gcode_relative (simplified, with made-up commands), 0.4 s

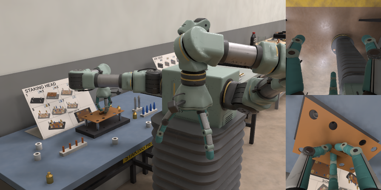R -26 -642 101, 0 0 -100, 100 -1 0, 10, tips 0 -13 145, 11 6 146, -13 7 146. L 487 229 365, 0 0 -100, 51 -86 0, 142, tips 0 82 147, 71 -41 147, -71 -41 147. Base. Camera 1087 565 698, -74 -61 -30, -63 78 -2

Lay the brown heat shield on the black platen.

T1 G91 G1 X-0.5 Y-0.2 Z-7.8 A0.7 B-1.3 C-0.5 S13.7
